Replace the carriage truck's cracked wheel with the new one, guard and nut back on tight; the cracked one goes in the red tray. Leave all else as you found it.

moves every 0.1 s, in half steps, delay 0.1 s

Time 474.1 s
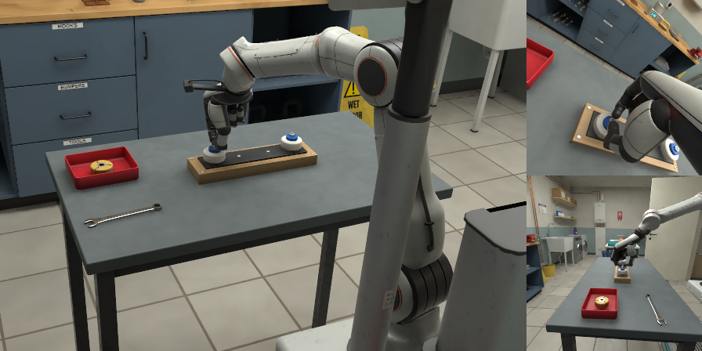C529 R482677607499600499478500598000t525552654i526580657m509564589r486561580l468560572e558586498

R502500496501574498500
R502500496502582496500
R502500496500588496500
R502500496499590497500
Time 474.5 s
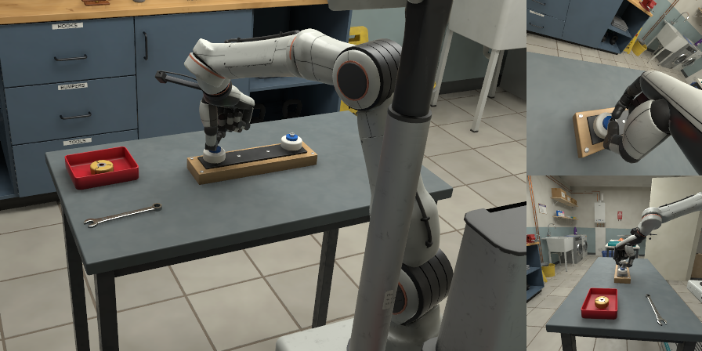C529 R482677606498600500527500596000t525552654i526580656m509564589r486561580l468560572e550589501

R500500496499586497500
R499500497499582497500
R501500498499578497500
R501500498498572499500t500506498i501495498
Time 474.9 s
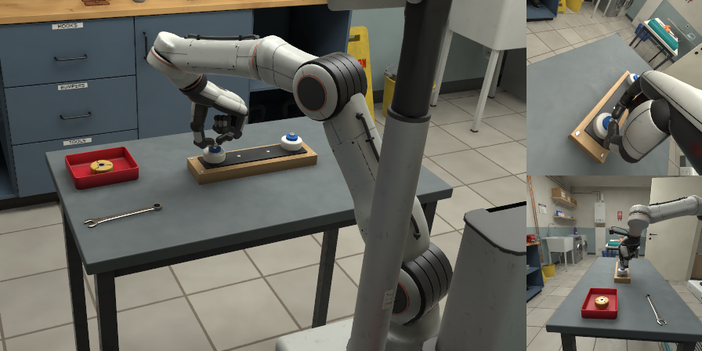C529 R482677605499600501584500554000t525552654i526579656m509564589r486561580l468560572e535599512

R501500498498550499500t500503499i500498499
Rt500499500i500501500
R504500500498482499500
R504500502498446499500t501498500i500502500
